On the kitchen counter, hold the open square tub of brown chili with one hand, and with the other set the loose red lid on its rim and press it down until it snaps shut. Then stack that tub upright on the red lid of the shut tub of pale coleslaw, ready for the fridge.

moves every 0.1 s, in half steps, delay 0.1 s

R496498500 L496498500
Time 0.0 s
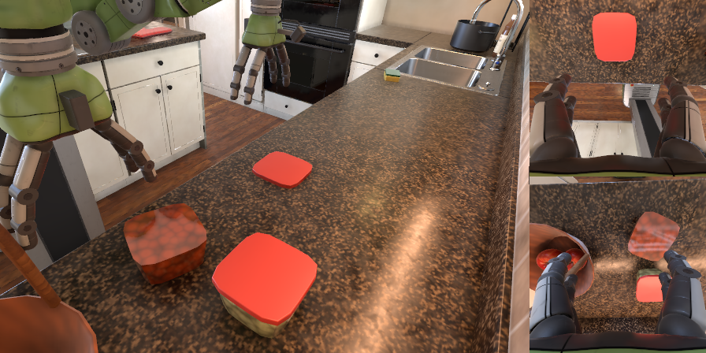C536 R451561322500600500559500581126t518426647i518574647m482574647r482426647e386521358 L502561422500600500441500419126t518574647i518426647m482426647r482574647e434523450

Lt500502499i500498499m500498499r500502499
Lt500510495i500490495m500490495r500510495
Lt500519488i500480489m500480489r500520489
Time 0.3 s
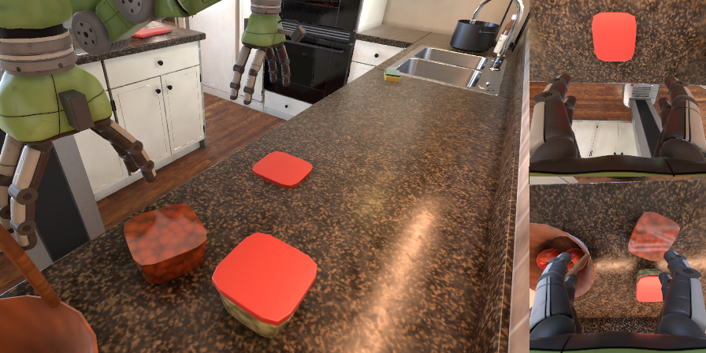C536 R451561322500600500559500581126t518426647i518574647m482574647r482426647e386521358 L502561422500600500441500419126t518577645i518424645m482424645r482576645e434523450

L498498502t500523483i500476484m500476484r500524484
Lt500518485i500480486m500480486r500520486
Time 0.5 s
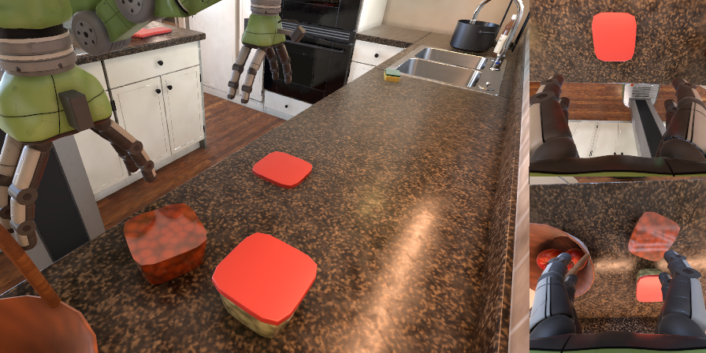C536 R451561322500600500559500581126t518426647i518574647m482574647r482426647e386521358 L502561422500600500441500419126t518592636i518409638m482409638r482591638e434523450

hold
hold
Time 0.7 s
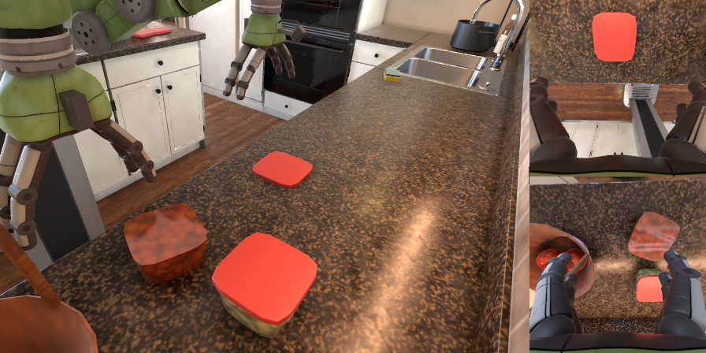C536 R451561322500600500559500581126t518426647i518574647m482574647r482426647e386521358 L502561422500600500441500419126t518600628i518399630m482399630r482601630e434523450

hold
R498500504 L498500500500502500500t500499500i500501500m500501500r500499500
R504500520 L500506498498510500500t500494505i500507504m500507504r500493504
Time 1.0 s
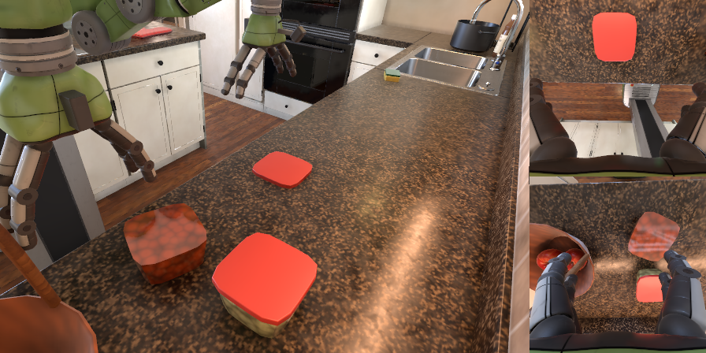C536 R451561322500600500559500581126t518426647i518574647m482574647r482426647e386521358 L502561422500600500441500419126t518601627i518398629m482398629r482602629e434523450

R512500538500498500500 L504512498496520502500t500488510i500513508m500513508r500487508
R517502556494488496500 L510524498492534504500t500487510i500513508m500513508r500487508
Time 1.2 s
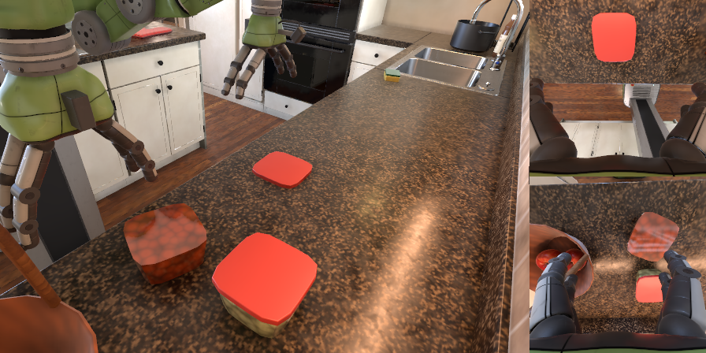C536 R451562324500600500559500581126t518426647i518574647m482574647r482426647e386521359 L502562421500600499437499422126t518598630i518402632m482402632r482598632e435525450

R517508566490476494500 L516532498490546504500t500488509i500512508m500512508r500488508
R507516556484462494500 L516538496486552504500t500498502i500503502m500503502r500497502
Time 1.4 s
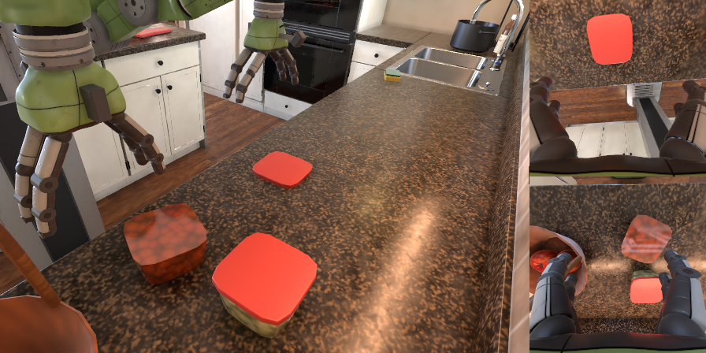C536 R454562330502600497554501584126t518426647i518574647m482574647r482426647e385524364 L504565421497600497427496431126t518589637i518410637m482410637r482590637e437527450

R498522538478450492500 L518538494486554504500t500491504i500514506m500514506r500486506
R492524526476446494500 L518540492484556502500t500499501i500503502m500503502r500497502
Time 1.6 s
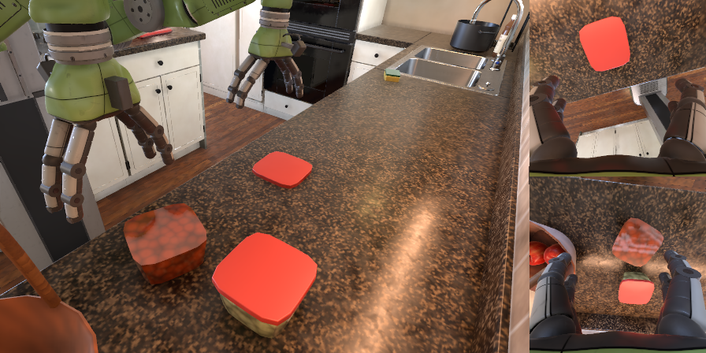C536 R455564335505600491541506591126t518426647i518574647m482574647r482426647e382529368 L506569420494600492416491447126t518586639i518414639m482414639r482586639e440530450

R490524524474446496500 L516540492484556500500t500497502i500503502m500503502r500497502
R492524522474446498500 L516540492482554500500e524518504
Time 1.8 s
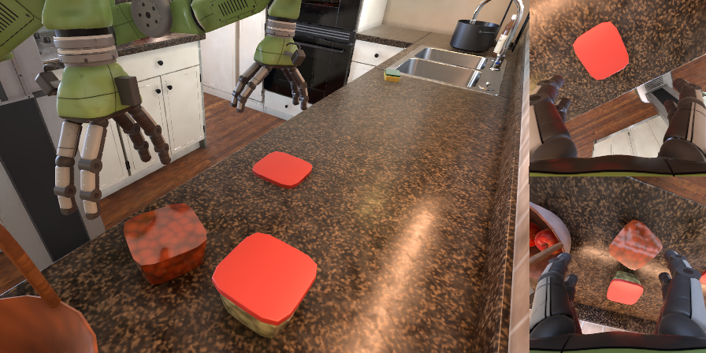C536 R454567338510598484522514597126t518426647i518574647m482574647r482426647e378534372 L508574420491599488407488466126t518583641i518419641m482419641r482581641e443533450

R492526524472448500500 L518538494482554498500t500496502i500507503m500507503r500493503
R494526524470448502500 L518540494482554496500t500486506i500523508m500523508r500477508
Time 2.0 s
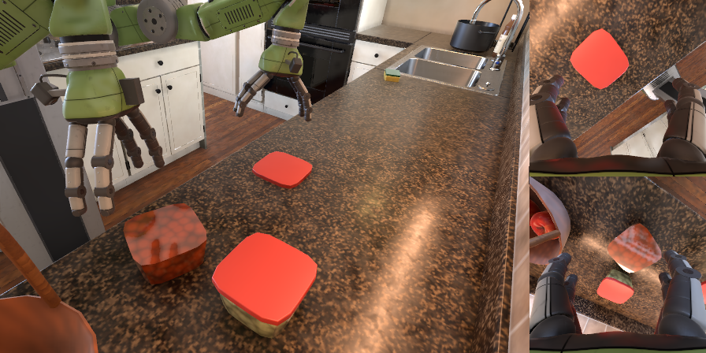C536 R454569340514596477503523597126t518426647i518574647m482574647r482426647e374538376 L510578419488598484402486486126t518583641i518418641m482418641r482582641e446534451

R494526526468450504500 L518540494480554496500t500501500i500499500m500499500r500501500
R492524524468450506500 L518540494480554496500t500501500i500496499m500496499r500504499
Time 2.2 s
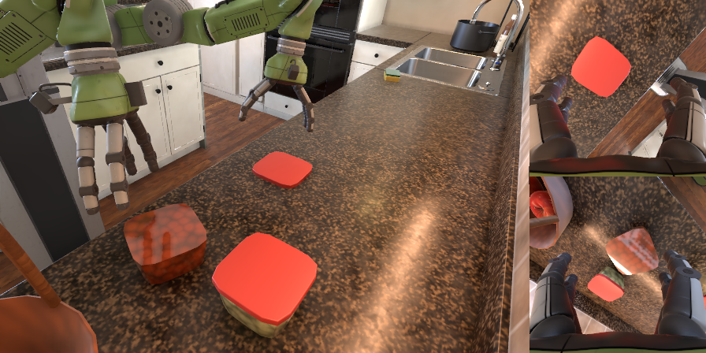C536 R454572342519593469485534593126t518426647i518574647m482574647r482426647e370542379 L512582418486597480401487506126t518575645i518430646m482430646r482570646e449537451

R492526524468450506500 L518538492478554494500t500507497i500487495m500487495r500513495
R492526524466452508500 L516536492478550492500
